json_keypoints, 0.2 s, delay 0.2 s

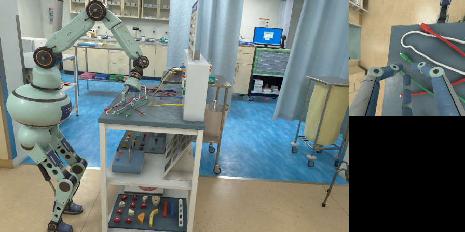R 421 -102 910, -24 -52 -82, 34 75 -57, 22, tips 0 -19 147, 17 10 147, -16 9 147. Base. Camera 667 -1475 1336, 2 94 -33, 100 1 7
{"arm": {"points": [450.0, -40.3, 1009.0, 414.1, -118.0, 922.4, 428.4, -86.8, 898.5], "thumb": [0.0, -18.8, 146.6], "index": [16.6, 9.5, 146.8], "middle": [-16.4, 9.3, 146.8]}, "base": [0.0, 0.0, 0.000]}

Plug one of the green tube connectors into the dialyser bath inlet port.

{"arm": {"points": [442.8, -48.5, 1005.4, 406.3, -129.3, 920.9, 422.9, -93.0, 893.1], "thumb": [0.0, -31.2, 134.8], "index": [15.6, 9.5, 132.8], "middle": [-15.4, 9.3, 132.8]}, "base": [-0.1, 0.1, 0.000]}
